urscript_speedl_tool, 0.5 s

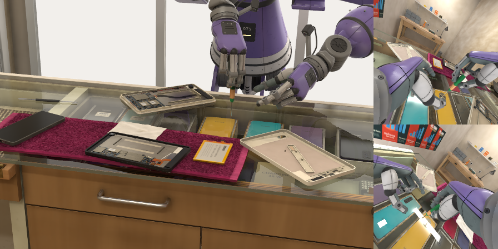R 115 449 1312, -2 100 -6, 15 -5 -99, 5, tips 13 36 124, 24 57 125, 6 55 125, -10 42 60. L 179 479 1306, -89 45 3, 3 -1 100, 48, tips 15 -4 123, 15 -90 124, 7 -44 74, -10 -40 66. Camera 538, 1 39 92, 100 -2 0

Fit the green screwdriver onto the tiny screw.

speedl(in_tool([0.002, -0.002, 0.040, -0.09, -0.06, 0.00]), a=5) # right
rq_move(251) # right
set_thumb([0.000, 0.000, 0.000]) # right
set_index([0.001, 0.002, 0.001]) # right
set_middle([0.000, 0.002, 0.001]) # right
set_ring([0.000, 0.000, 0.003]) # right
speedl(in_tool([0.000, 0.000, 0.000, 0.00, 0.00, 0.00]), a=5) # left
rq_move(128) # left
set_thumb([0.000, 0.000, 0.000]) # left
set_index([0.000, 0.000, 0.000]) # left
set_middle([0.000, 0.000, 0.000]) # left
set_ring([0.000, 0.000, 0.000]) # left
